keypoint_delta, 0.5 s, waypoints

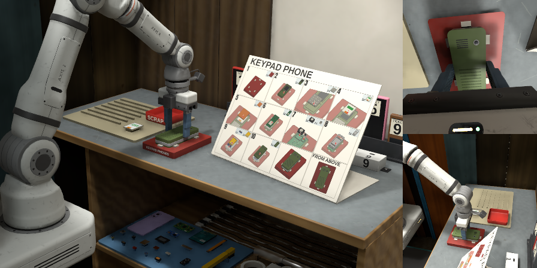R -65 616 1670, -1 100 0, 77 1 -64, 58. Camera 665, 0 35 94, 100 -1 0

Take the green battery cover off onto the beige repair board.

R500495499507500494493500506
